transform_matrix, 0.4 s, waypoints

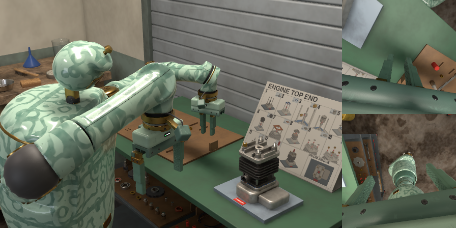R 400 -231 346, 0 0 -100, -44 -90 0, 110. L 391 398 172, 1 -1 -100, -95 31 -1, 24. Base. Camera 647 -1035 833, -24 89 -38, 97 25 -3
right matrix: 0.898 -0.440 -0.001 0.400 -0.440 -0.898 0.000 -0.231 -0.001 0.001 -1.000 0.346; gripper: 0.110
left matrix: -0.306 -0.952 0.005 0.391 -0.952 0.306 -0.009 0.398 0.007 -0.008 -1.000 0.172; gripper: 0.024
base: 0.000 0.000 0.000

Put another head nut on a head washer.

right matrix: 0.898 -0.440 -0.001 0.400 -0.440 -0.898 -0.001 -0.231 0.000 0.001 -1.000 0.346
left matrix: 0.543 -0.840 0.000 0.326 -0.839 -0.543 -0.004 0.460 0.003 0.002 -1.000 0.133
